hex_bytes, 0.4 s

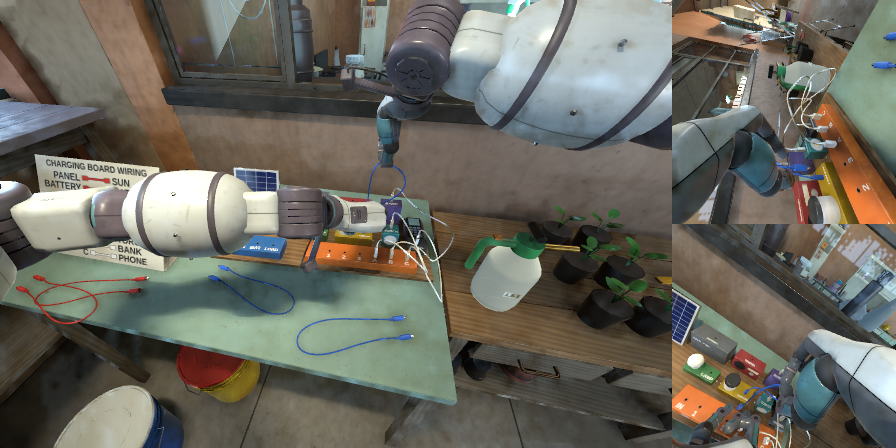R 110 259 504, 0 100 0, 14 0 99, 0, tips 24 48 134, 28 64 136, 9 55 80. L 71 412 480, 8 67 74, -99 12 -1, 11, tips 21 -36 154, 23 -80 155, 9 -54 93. Base. Camera 587, 0 66 75, 100 0 0

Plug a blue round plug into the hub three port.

7FB8058068017FF7E4FFF8008008008008008008008008007F57DB91780379980CE6A800800800800800800800800800800800800
